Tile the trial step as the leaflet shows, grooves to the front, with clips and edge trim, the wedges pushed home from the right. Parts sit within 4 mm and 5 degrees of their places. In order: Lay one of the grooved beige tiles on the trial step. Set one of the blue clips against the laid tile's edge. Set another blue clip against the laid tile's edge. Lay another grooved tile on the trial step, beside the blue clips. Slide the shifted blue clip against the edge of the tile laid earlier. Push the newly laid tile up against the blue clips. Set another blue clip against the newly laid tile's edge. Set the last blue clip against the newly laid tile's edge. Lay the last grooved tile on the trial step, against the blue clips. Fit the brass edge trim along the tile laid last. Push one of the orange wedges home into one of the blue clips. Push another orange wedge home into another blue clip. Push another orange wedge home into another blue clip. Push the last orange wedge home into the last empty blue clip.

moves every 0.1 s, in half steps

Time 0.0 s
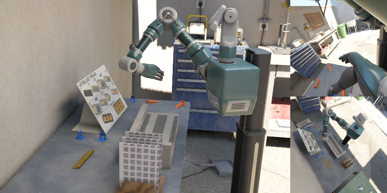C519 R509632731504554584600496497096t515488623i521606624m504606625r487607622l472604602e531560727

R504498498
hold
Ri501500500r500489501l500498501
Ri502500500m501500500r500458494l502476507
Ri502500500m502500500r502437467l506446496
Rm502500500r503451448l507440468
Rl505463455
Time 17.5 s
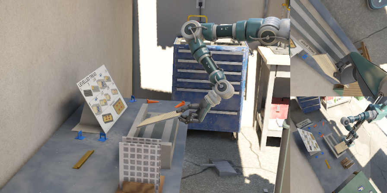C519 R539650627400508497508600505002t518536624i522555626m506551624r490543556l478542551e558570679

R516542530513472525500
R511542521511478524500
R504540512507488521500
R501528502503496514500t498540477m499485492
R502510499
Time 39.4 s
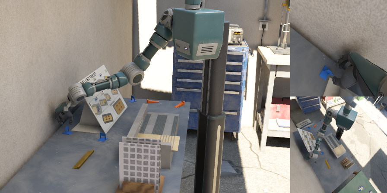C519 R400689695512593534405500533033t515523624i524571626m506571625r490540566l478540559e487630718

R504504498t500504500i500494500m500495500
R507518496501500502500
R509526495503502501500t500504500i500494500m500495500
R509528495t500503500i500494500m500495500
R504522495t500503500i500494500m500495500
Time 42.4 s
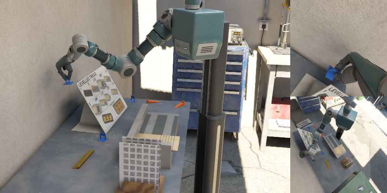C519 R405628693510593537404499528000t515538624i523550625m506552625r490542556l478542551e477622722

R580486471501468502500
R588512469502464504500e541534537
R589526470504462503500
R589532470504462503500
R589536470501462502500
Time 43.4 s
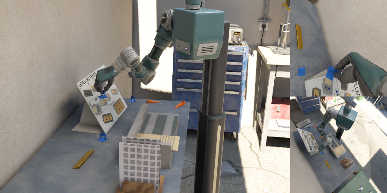C519 R450641678478591536409493460000t515538624i523550625m506552625r490542556l478542551e503636742

R587538471499464503500e539502547
R589538470499462503500
R588536473499462503500
R588536473499462503500
R589538472499462503500
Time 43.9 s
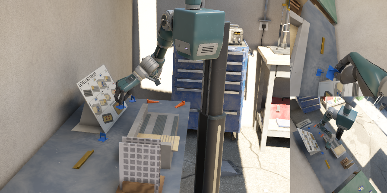C519 R473651670464590525428491431000t515538624i523550625m506552625r490542556l478542551e513636753

R589538472499464503500
R588536473499464503500
R586538474499462503500e514486531
R586542474497462504500e511486528
R581550474496464502500
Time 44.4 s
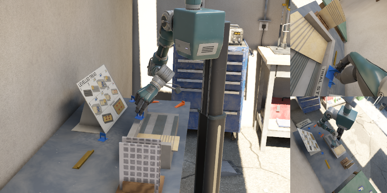C519 R498663662454588508460488409000t515538624i523550625m506552625r490542556l478542551e520634761

R572564477498468501500
R552566483498478501500
R529556491500488500500
R510536497
R502516499
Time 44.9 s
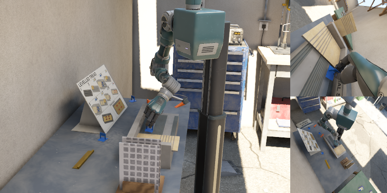C519 R507676659452588501474487404000t515538624i523550625m506552625r490542556l478542551e523634763

hold
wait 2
R501500497
R496504497497498499500
R491508496493494499500
R489512497491492500500
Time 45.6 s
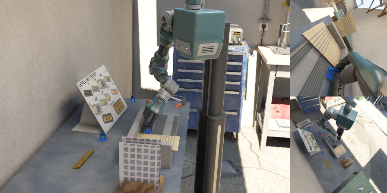C519 R505678658453588497476484404000t515538624i523550625m506552625r490542556l478542551e522633764

R492512498t502513496i498491497r500501500
R498508496499498498500
R503504496498500496500
R502502499499500494500
R500502500499500489500
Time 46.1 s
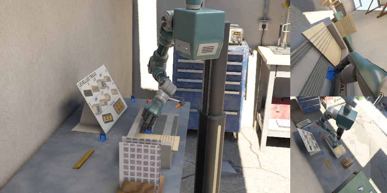C519 R505679658456590495477483404000t514538624i524548625m506552625r490543556l478542551e520632765

R497502499498500488500
R497504499498500488500
R497506499499500489500
hold
hold
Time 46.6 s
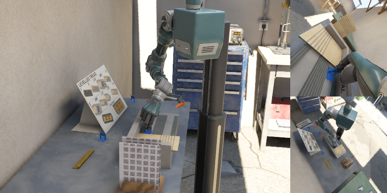C519 R504680658464593493476483404000t514538624i524548625m506552625r490543556l478542551e517630766

Rt504514495i498494497
hold
R500502500
R500494500
R504490500503502505500e499500498
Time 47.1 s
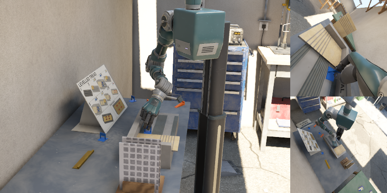C519 R504679658463593494476484404000t514537624i524547625m506552625r490543556l478542551e517630766

R513488500508504514500
R518490499510506518500
R516492500509504516500
R509494500506502511500
hold
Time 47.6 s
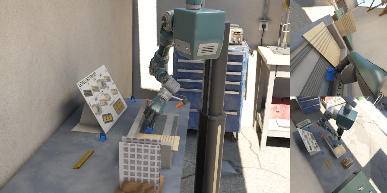C519 R507676658453588501474487404000t514537624i524547624m506552625r490543556l478542551e522633763

hold
hold
hold
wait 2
R501504497
hold
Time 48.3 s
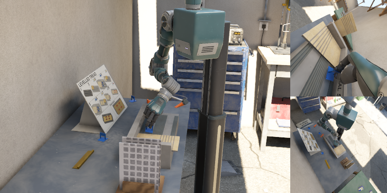C519 R507677658453588501474487404000t514537624i524547624m506552625r490543556l478542551e522633763

hold
hold
R494504497491510500500t505516494i498496498
R488508495484518500500
R491510496486516499500
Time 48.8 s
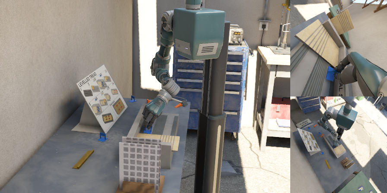C519 R505678658453588498466480408000t514537624i523547625m506552625r490543556l478542551e524634763

R496510497
R500506496497502499500
R503504496498500496500
R502502499500500491500
R500502500498500488500
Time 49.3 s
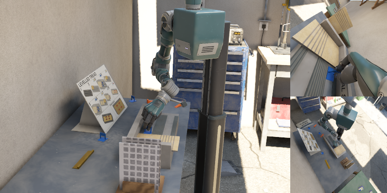C519 R505679657457590497463479409000t514537624i523547625m506552625r490543556l478542551e525634764

R497504499498500488500
R496504500498500488500
R497504499
hold
hold
R500502496
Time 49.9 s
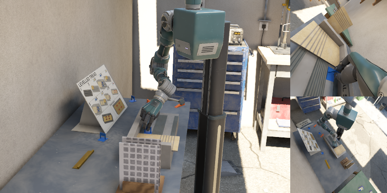C519 R504680657464593495462481410000t514537624i523547625m506552625r490543556l478542551e523633764

R499504489
R498504480
R497502474
R496502472
R496504475
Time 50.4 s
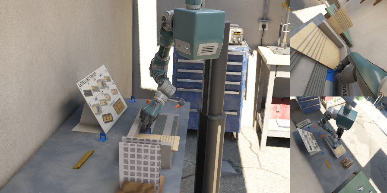C519 R503680653463593495462481410000t514537624i523547625m506552625r490543556l478542551e522635760

R498504480
R500504487
hold
hold
Rt504512496i499498499m500496498
R500502496t501504499i500499500m500498499
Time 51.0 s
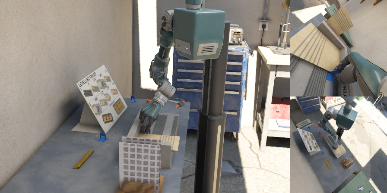C519 R503680650464593495462481410000t514537624i523547624m506552625r490543556l478542551e522637757

R501494497t500499500i500501500m500501500
R500488500t500499500i500502501m500502500
R500488500500500500500t500499500i500502501m500502500
Rt500499500i500504501m500503500
Rt501495500i500508501m500506500r500499501l500499501
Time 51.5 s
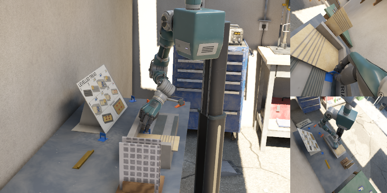C519 R503678650464593495462481409003t513534625i523549625m506555625r490543556l478542551e522636758

Rt501493499i500515501m500508500r500499504l500500503
Rt501496500i501514501l500499503
Rt501500500i501507500r500499507l501498506
R500490500t501500500i501504499m500504500
R496466502t501494500i500508499m500509500r500499505l500500503e483496502
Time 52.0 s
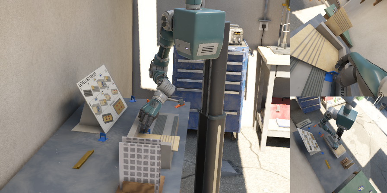C519 R503678650464593495462481409019t515529624i524563626m506563625r490541563l478539557e522636758

R478452510502502499500r500500502l500500502
R446454522505502497500t500495500
R419470535508504498500
R405490542510506497500
R405510542510504497500
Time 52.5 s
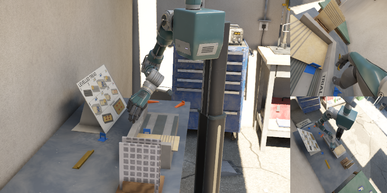C519 R487669658466594501459486410033t515523624i523571625m506571625r490540566l478539559e510630762

R406530541510504497500
R410546540510504497500
R412552539508506498500
R414554539508506498500e469472510
R419552539508504498500
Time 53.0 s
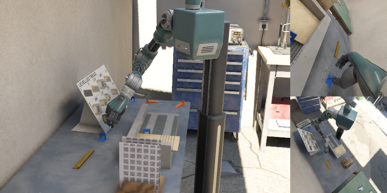C519 R462680669469594511455495411034t515523624i523571625m506571625r490540566l478539559e500622767

R429546534508502498500
R447534524506502499500
R469520514
R489508506500502500500
hold
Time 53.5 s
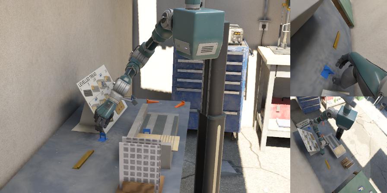C519 R449689676471594515453500412034t515523624i523571625m506571625r490540566l478539559e496620766

R504498498
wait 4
R504498498
hold
hold
R502512499503498501500t500502500i500498500m500499500
